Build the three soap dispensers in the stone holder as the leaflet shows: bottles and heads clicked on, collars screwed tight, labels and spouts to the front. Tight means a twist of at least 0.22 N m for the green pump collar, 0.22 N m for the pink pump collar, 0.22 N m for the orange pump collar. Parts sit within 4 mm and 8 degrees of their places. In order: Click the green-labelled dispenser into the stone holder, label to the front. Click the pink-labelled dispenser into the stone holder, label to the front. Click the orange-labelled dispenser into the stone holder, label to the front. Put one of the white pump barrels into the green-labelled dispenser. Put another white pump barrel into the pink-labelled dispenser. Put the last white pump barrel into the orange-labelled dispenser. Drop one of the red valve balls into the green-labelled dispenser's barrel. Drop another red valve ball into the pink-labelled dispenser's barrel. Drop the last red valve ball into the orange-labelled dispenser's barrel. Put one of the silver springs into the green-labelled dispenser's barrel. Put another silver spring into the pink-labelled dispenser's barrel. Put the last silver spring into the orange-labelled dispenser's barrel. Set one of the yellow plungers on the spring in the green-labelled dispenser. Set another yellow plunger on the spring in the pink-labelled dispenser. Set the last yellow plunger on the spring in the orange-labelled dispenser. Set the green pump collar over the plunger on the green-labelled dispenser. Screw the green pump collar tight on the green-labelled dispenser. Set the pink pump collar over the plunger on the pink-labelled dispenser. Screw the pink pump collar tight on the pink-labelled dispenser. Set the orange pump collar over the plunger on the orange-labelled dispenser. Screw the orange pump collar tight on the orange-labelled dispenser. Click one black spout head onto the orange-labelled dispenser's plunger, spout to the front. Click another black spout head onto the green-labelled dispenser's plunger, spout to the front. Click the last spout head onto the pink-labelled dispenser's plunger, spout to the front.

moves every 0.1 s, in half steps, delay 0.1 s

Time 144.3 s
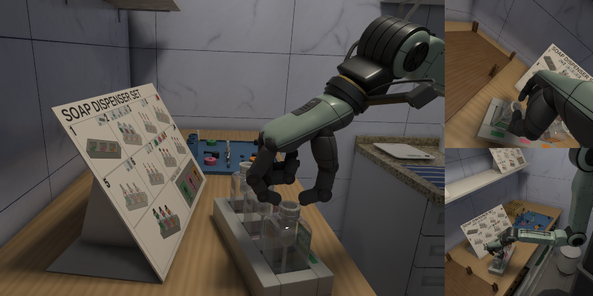C517 R525548359496600497400496494014t522532629i524577631m508552585r487549575e629497413

R501472501t500502499i500500499m500500503r500500503
R498452507t500499499i500502499
R495454535500504500500t500499500
R492468568501506499500
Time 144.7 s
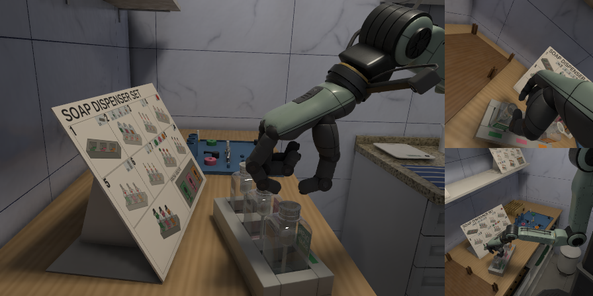C517 R525543359496600497400496494013t522534628i524579630m508552589r487548579e629497413

R492492590501508499500i499500500
R489510599500508500500
R487518603500508500500
R486518601501508499500
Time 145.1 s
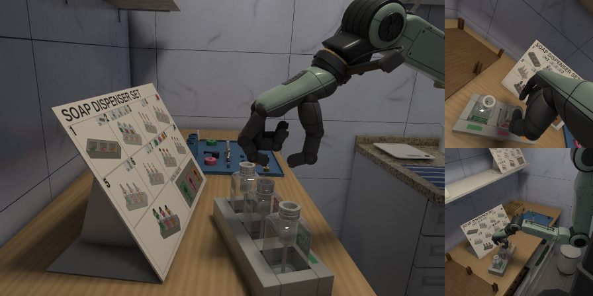C517 R523540377497600497400497499014t522533629i523580630m508552590r487548580e635496414

R489520602501510499500
R489520602503510500500
R489520602503508500500
R487520603503508500500
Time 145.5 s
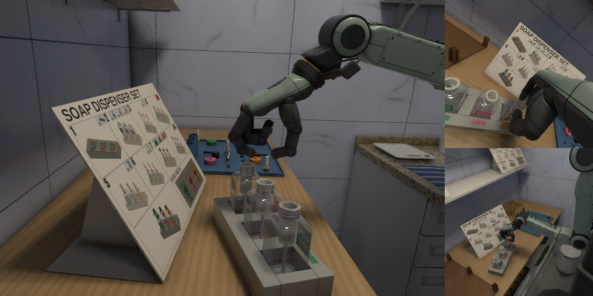C517 R520544400497600497400498506014t522533629i523580630m508552590r487548580e638496410

R487520603503508500500
R487520603501508499500
R486520601501510499500
R486518601503510500500
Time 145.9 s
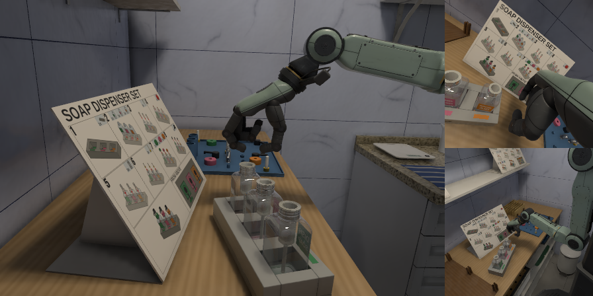C517 R518549422498600498401498511014t522533629i523580630m508552590r487548580e634497407

R489518602503508500500
R489518602503508500500
R487520603503508500500
R487520603503508497500
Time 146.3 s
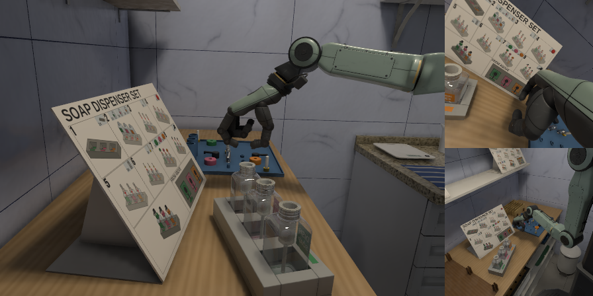C517 R515553445498600498402498518014t522533629i523580630m508552590r487548580e625497409

R489518602503508497500
R487518600503508500500
R487518600503510500500
R489518602501510499500
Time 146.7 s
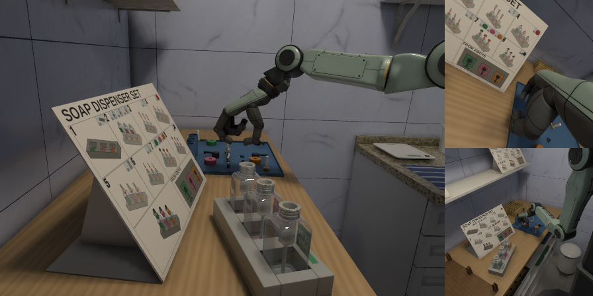C517 R512557467499600499403499523014t522533629i523580630m508552590r487548580e614496416

R489518602501508499500
R487520600503508500500
R487524594503508500500
R489530582501508499500
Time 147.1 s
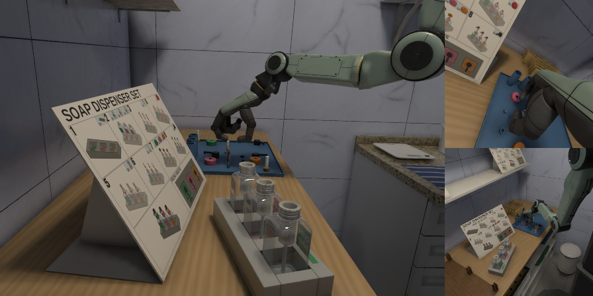C517 R510562490499600499405500530014t522533629i523580630m508552590r487548580e603493428

R493536551
R498536518503502500500
R501524501
hold
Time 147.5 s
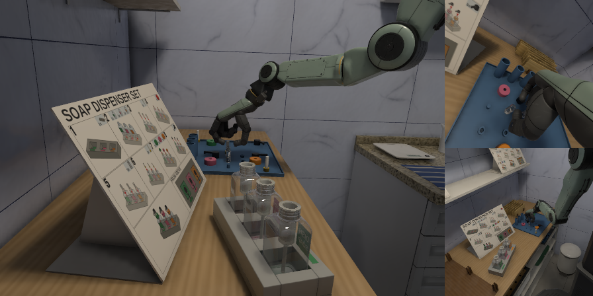C517 R509569502500600499406500533014t522533629i523580630m508552590r487548580e596490437

R499500499
hold
R499502501
R494512500
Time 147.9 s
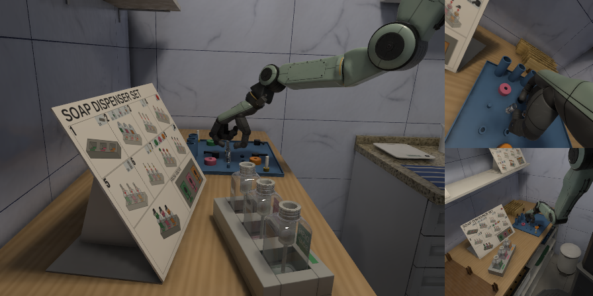C517 R508570502500600500406500533014t522533629i523580630m508552590r487548580e596490437

R493524498t500502500i500498500
R494526497t500505500i501495500
R499522499t500509500i501492500
R500514500t500508500i501495500
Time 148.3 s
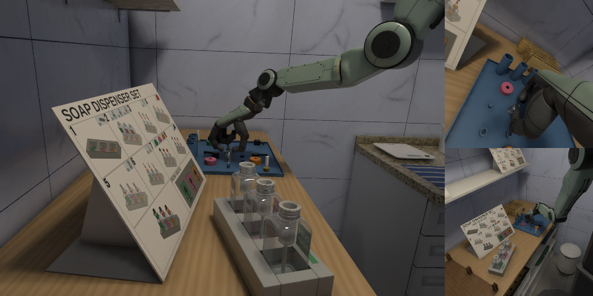C517 R507574502500600500406500533011t522535629i523578630m508552590r487548580e595489439

Rt500501500i500495500
Rt500494500i500499500
Rt500496499i500498499m500500498r500500498
Rt500500499i500497499m500500496r500500496
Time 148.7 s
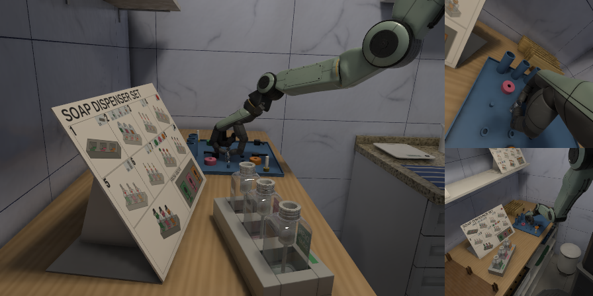C517 R507576502500600500406500533005t522538629i524572631m508552590r487548580e594488439

hold
Rm500500496r500500497
Rt500502499i500498499m500500497r500501497
R500494500
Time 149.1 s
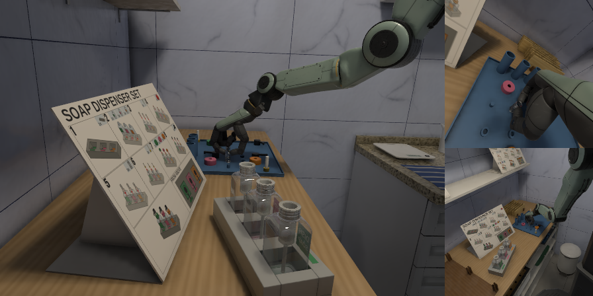C517 R507576502500600500406500533005t522537628i524570630m508552585r487548576e594488439

R500472500
R500448494i500498500m500500499
R502438465500496497500
R505440435500492492500
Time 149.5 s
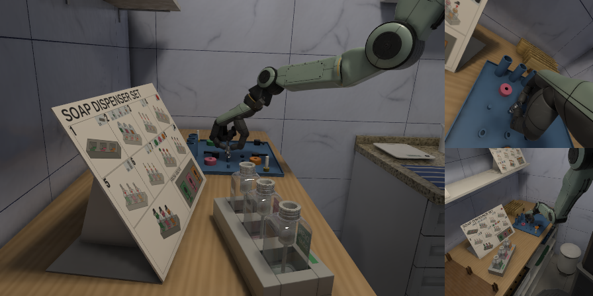C517 R507570501500600500406500533004t522538628i524570630m508553583r487549573e596489437

R507452411499492490500
R506466398499492490500
R507474394497492489500
R507474394497492489500
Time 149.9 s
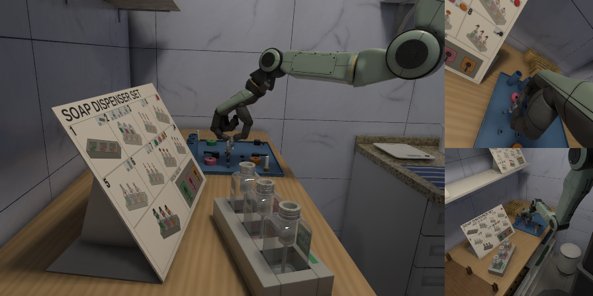C517 R509559484506600501404505528004t522538628i524570631m508553582r487549573e603494426

R507474394497490489500
R507474394497490489500
R507474394496492490500
R507474394496492490500t501502500i501497499
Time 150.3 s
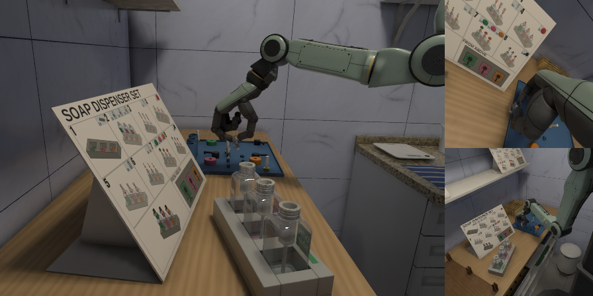C517 R511553461513599501403513522004t522538628i524570631m508553582r487549573e609496417

R507474394496490490500
R507474394496490490500
R509476393496492490500
R506474393497492489500
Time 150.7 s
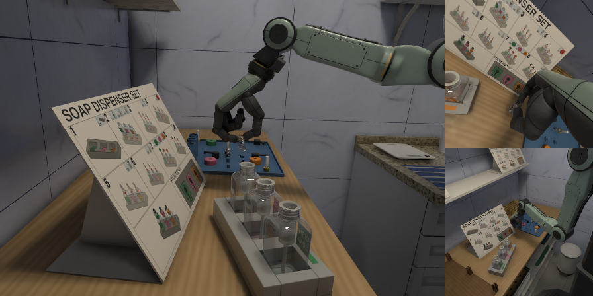C517 R513547438520598501403520516004t523538629i525569631m508552582r487549573e613497413

R507474394497492489500
R507474394496492490500
R507474394495490489500
R506472393495490489500
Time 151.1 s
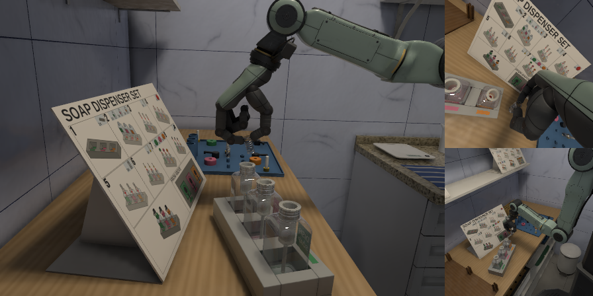C517 R515541415527596501404527510004t523538629i525569631m508552582r487549573e613497410

R504472394495492489500
R506476395495492489500
R506492401495492491500
R507512414495494491500
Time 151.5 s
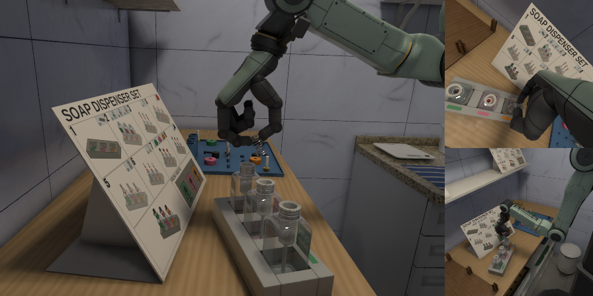C517 R517535393534594501406534503004t523538629i525569631m508552582r487549573e607496407

R504528446497496494500
R502538479
R502528496
R501510501497500500500
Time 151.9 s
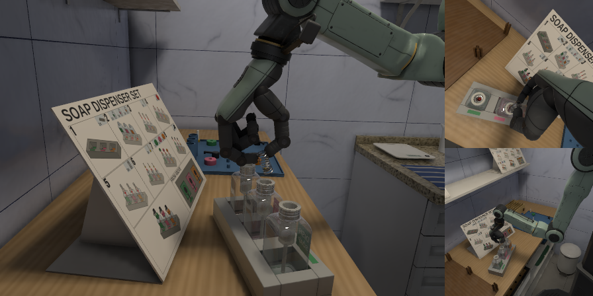C517 R518540380538592501408538500004t523538629i525569631m508552582r487549573e605495405

hold
hold
R497502503496500501500
R497506506493502504500
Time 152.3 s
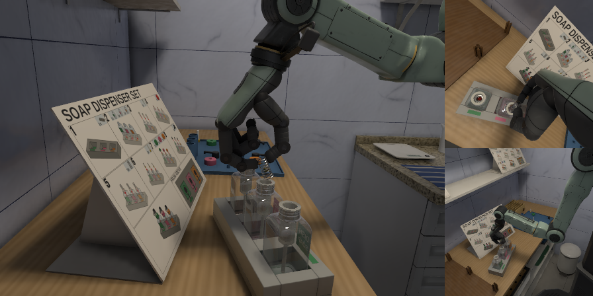C517 R518542381538592500408538499004t523538629i525569631m508552582r487549573e606496405

R500508506
R500508503
R496508501
R492506500500500503500
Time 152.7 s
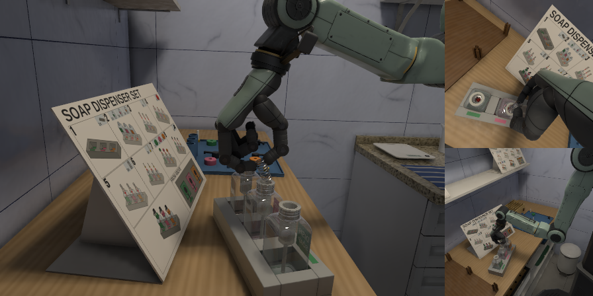C517 R518543381536593497407536499004t523538629i525569631m508552582r487549573e607496406

R497504500498500516500
R508502500499500528500
R516502499499500537500
R517504500500500538500
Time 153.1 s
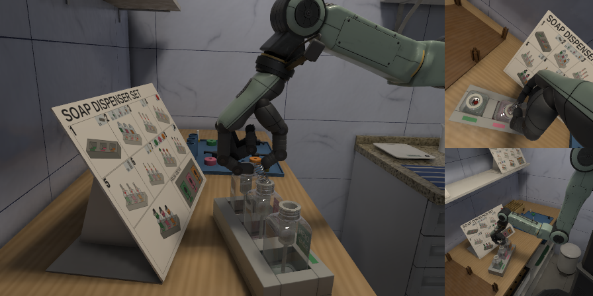C517 R517545381526596496404526499004t523538629i525569631m508552582r487549573e613497407

R517508500500500538500
R513510499500500535500
R508512500499500523500
R503510500
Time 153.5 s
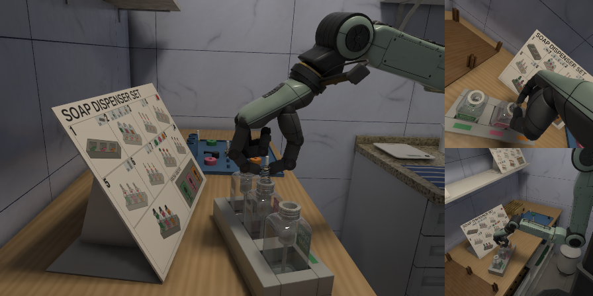C517 R519546381499600497400499499004t523538629i525569631m508552582r487549573e632497412

R500508500
hold
hold
hold
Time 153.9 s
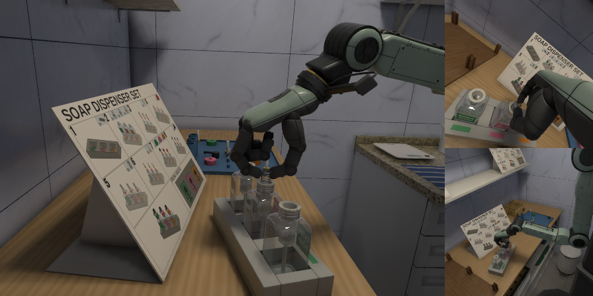C517 R519547381495600496400495499004t523538629i525569631m508552582r487549573e634497413

hold
R500502500t500501500i500499500
Rt500499500i500501500
R500502500
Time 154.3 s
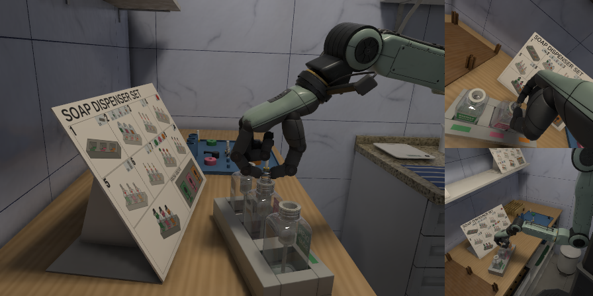C517 R519548381495600496400495499004t523538629i525569631m508552582r487549573e634497413

R500502500t500499500i500501500
R500504500t500499500i500501500
R500502500t500497500i500503500
Rt500495500i499507500m500500502r500500502
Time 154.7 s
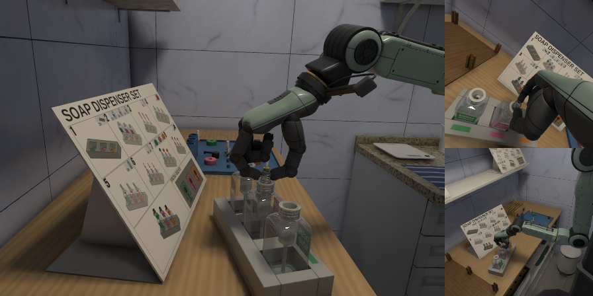C517 R519548381495600496400495499006t523536629i525570631m508552582r487549573e634497413

Rt500497500i499507500m500500504r500499504
Rt499500500m500500505r500499505
Rt499502500i499502500m500500504
R501484501t500502500m500500503r500500502
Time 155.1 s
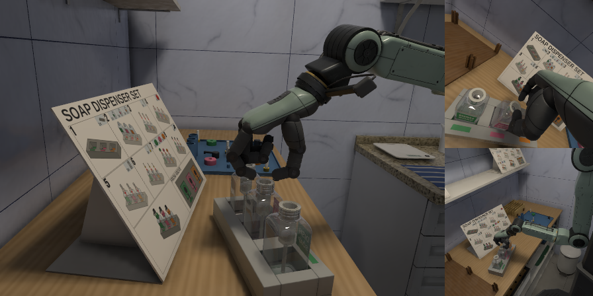C517 R519548381495600496400495499013t522532629i524578631m508552586r487548577e634497413

R501458501t500501500
R498446521500498500500t501499500i500502500
R494452555501496499500t500498500
R492472582501496499500
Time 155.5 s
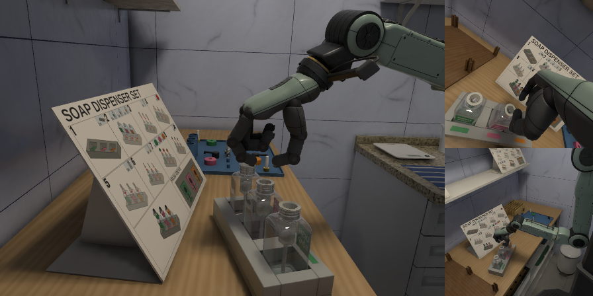C517 R519541383495600496400495498012t522534629i523579631m508552589r487548579e634497412

R490492595501494499500
R490502600501494499500
R490504603501494499500
R491506604501494499500
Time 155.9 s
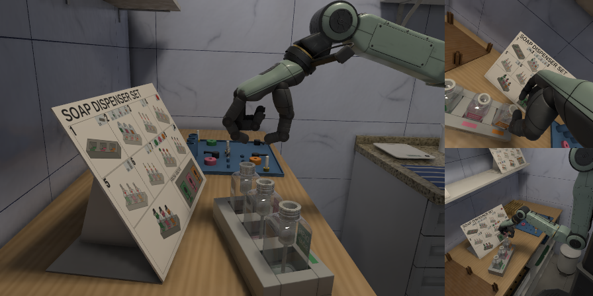C517 R517538403496600497400496494015t522532629i523580631m508552589r487548579e634497409

R491506604503494500500
R491506604503496500500r500500501
R491506604503496497500
R489504604503494497500
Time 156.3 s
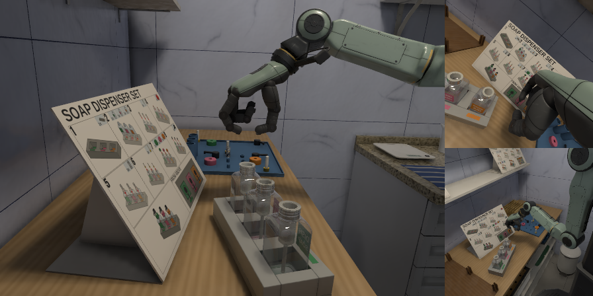C517 R515539426496600497401496489015t522532629i523580631m508552589r487548579e627497408

R490504603503494500500
R490506603503494500500
R491506604501494499500
R491504604503496497500
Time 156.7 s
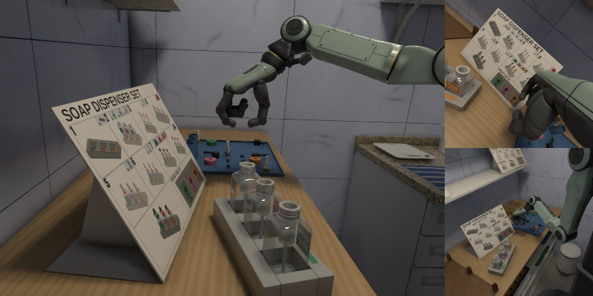C517 R513540449497600497401497484015t522532629i523580631m508552589r487548580e616497414

R491504604504496499500
R490504603503494500500
R490504603501494499500
R490504603501494499500
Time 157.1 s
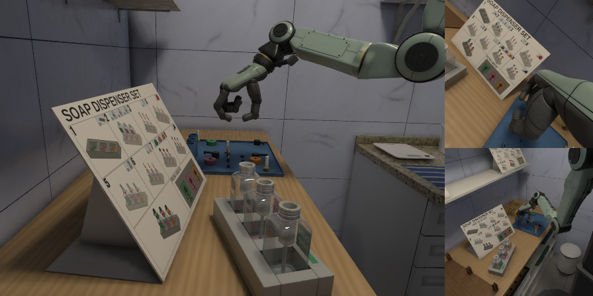C517 R511541472498600498402498480015t522532629i523580631m508552589r487548580e604494427

R491504604501494499500
R491504604503496500500
R490504603504496499500
R492508596504494499500
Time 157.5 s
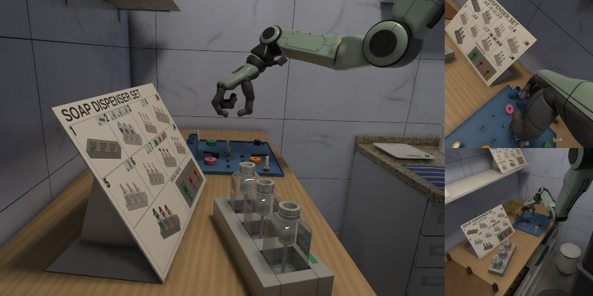C517 R509543495499600498403498476015t522532629i523580631m508552589r487548580e594487443

R492510585
R494518569501496499500
R496528542
R500534517
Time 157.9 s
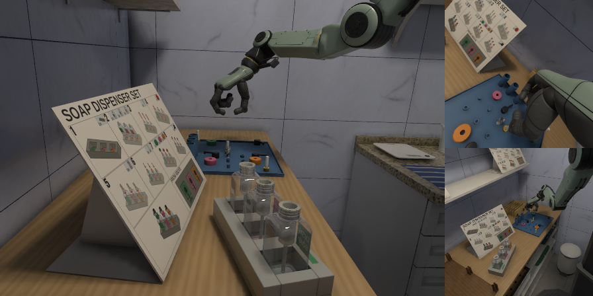C517 R507545514500600499404500472015t522532629i523580631m508552589r487548580e586476460

R501524501
hold
hold
hold
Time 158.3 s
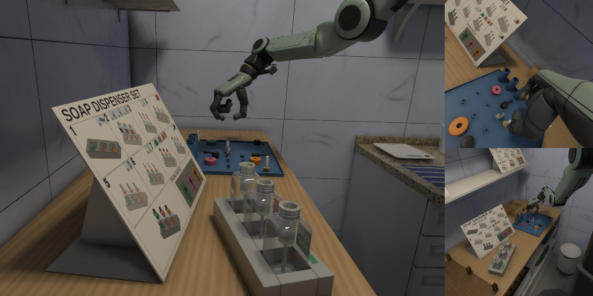C517 R507550516500600500404500471015t522532629i523580631m508552589r487548580e584473463

R499510499e501512499
R499526499e501528499
R500542500e500540500
R500550500e499542501
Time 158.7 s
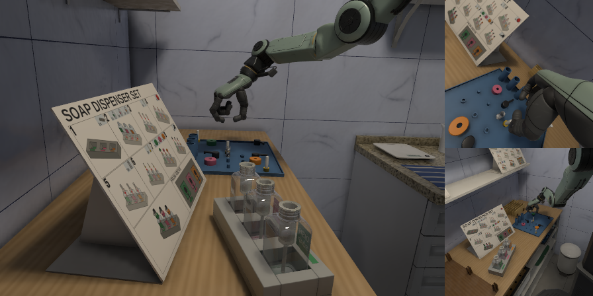C517 R507553516500600500404500471015t522532629i523580631m508552589r487548580e585476462

R500552500e499540501
R500546500e500540500
R500540500e500542500
R500538500e501542499
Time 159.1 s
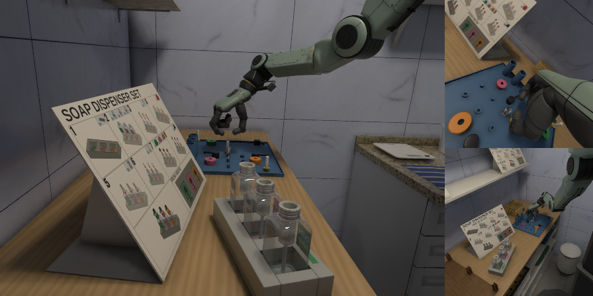C517 R507564516500600500404500471015t522532629i523580631m508552589r487548580e584485463

R500530500e503544497
Re503530497
R500502500
hold
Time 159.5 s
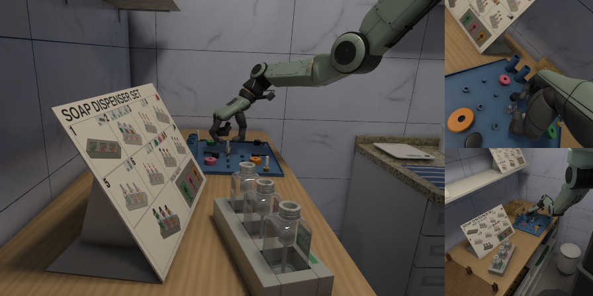C517 R507570516500600500404500471015t522532629i523580631m508552589r487548580e585494462

hold
hold
R497514497
R496526496t500502500i500498500
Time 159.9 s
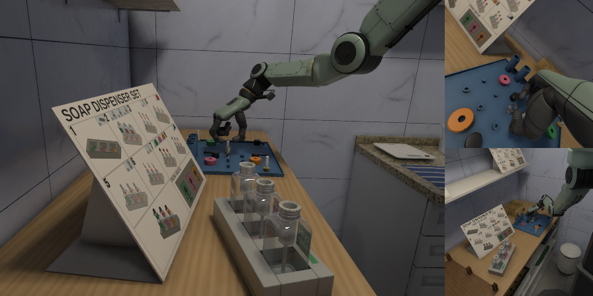C517 R507570516500600500404500471015t522532629i523580631m508552589r487548580e585493462

R497528494t500505500i500494500
R499522499t500509500
R500514500t500509500i501494500
Ri501494500
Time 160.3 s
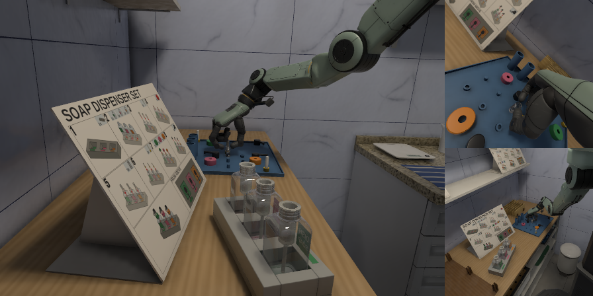C517 R507576515500600500404500471008t522537629i523575631m508552589r487548580e583492463

Rt500496499i500498499r500500499
Rm500500497r500500497
Rt500499498i500497498m500500496r500500496
Rr500500496
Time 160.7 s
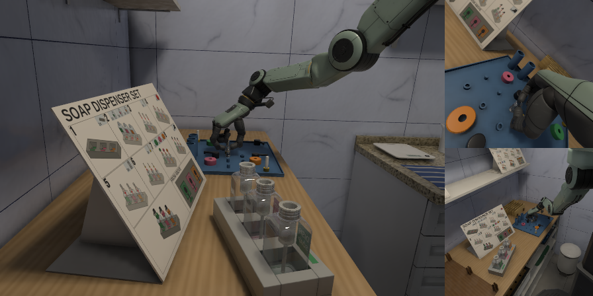C517 R507576515500600500404500471006t522538628i524572630m508552588r487549579e583492463

Rm500500497r500500497
Ri500498500m500500497r500501498
R500494500r499501498
R500472500
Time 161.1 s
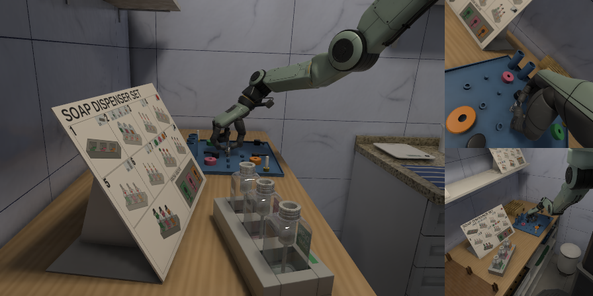C517 R507576515500600500404500471004t522538628i524570630m508552584r487549574e583492463

R500448494t500502500i500498499r500500499
R499444473500500497500
R501454449502500493500t501502500
R502460435503500492500
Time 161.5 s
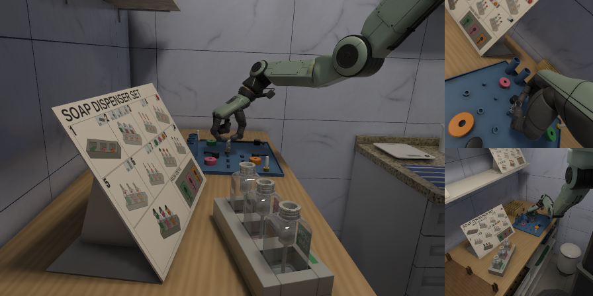C517 R507567513501600500404501472004t522538628i524570630m508552583r487549573e586496459

R501466417502500493500
R503472404502500490500
R503476395500500489500
R503474393500500489500
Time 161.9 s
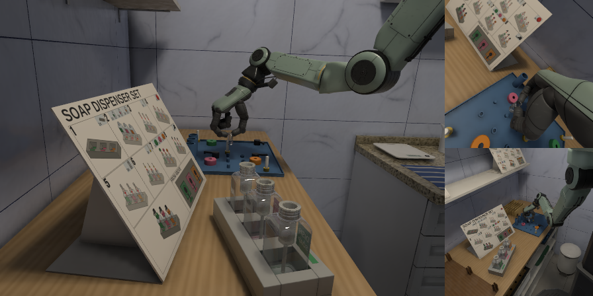C517 R508559496506600503404507472003t522538628i524570630m508552583r487549573e590505445

R504474391502500490500
R503472393502498490500
R503472393500498489500
R502474394500500489500
